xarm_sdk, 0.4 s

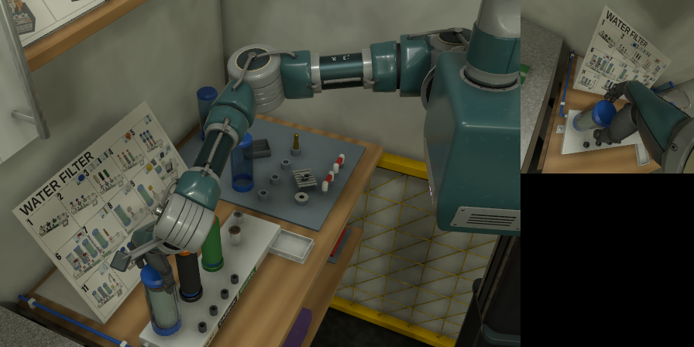R 560 85 192, 0 0 -100, 73 -68 0, 68, tips 15 6 124, 24 88 126, 6 88 126, -10 41 61, -21 40 57. Base. Camera 282 708 962, 10 -76 -64, -99 -12 -2
arm.set_servo_cartesian([560.1, 85.0, 191.7, -179.9, 0.1, 47.0])
arm.set_gripper_position(598)
arm.move_thumb(15.1, 5.5, 124.5)
arm.move_index(24.1, 88.0, 125.6)
arm.move_middle(6.2, 88.1, 125.7)
arm.move_ring(-9.9, 41.0, 61.3)
arm.move_little(-21.4, 39.5, 57.4)
base.move(0.0, 0.0, 0.0)

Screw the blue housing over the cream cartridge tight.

arm.set_servo_cartesian([560.1, 83.5, 191.0, -179.8, -0.2, 95.8])
arm.set_gripper_position(599)
arm.move_thumb(14.6, 6.0, 124.4)
arm.move_index(24.1, 88.8, 125.6)
arm.move_middle(6.2, 89.0, 125.8)
arm.move_ring(-9.9, 40.8, 64.7)
arm.move_little(-21.0, 39.7, 58.6)
